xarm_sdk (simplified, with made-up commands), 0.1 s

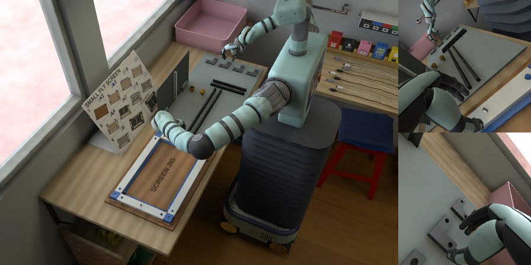R 439 -367 51, 0 0 -100, 100 1 0, 36, tips 13 15 104, 18 63 105, 3 63 105. L 411 272 73, -8 0 -100, -5 100 0, 42, tips 12 -12 105, 18 -66 105, 3 -66 105. Base. Camera -163 1263 1384, 29 -60 -75, -90 -43 0
right.set_servo_cartesian([438.9, -367.4, 51.2, -179.9, 0.1, 90.5])
right.set_gripper_position(378)
right.move_thumb(12.5, 15.0, 104.3)
right.move_index(17.7, 63.4, 105.2)
right.move_middle(3.3, 63.4, 104.8)
left.set_servo_cartesian([410.8, 272.4, 73.0, 179.9, -4.7, -177.2])
left.set_gripper_position(444)
left.move_thumb(12.2, -11.6, 104.6)
left.move_index(17.7, -66.4, 105.1)
left.move_middle(3.1, -66.3, 105.2)
base.move(0.0, 0.0, 0.0)

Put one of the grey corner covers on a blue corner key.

right.set_servo_cartesian([439.0, -367.1, 51.5, -179.9, 0.1, 90.5])
right.set_gripper_position(382)
right.move_thumb(12.7, 14.5, 104.4)
right.move_index(17.7, 63.8, 105.9)
right.move_middle(3.3, 63.7, 104.8)
left.set_servo_cartesian([421.8, 270.8, 79.6, 180.4, -4.1, -168.1])
left.set_gripper_position(442)
left.move_thumb(12.4, -11.3, 104.6)
left.move_index(17.3, -66.5, 105.1)
left.move_middle(3.1, -66.0, 105.1)
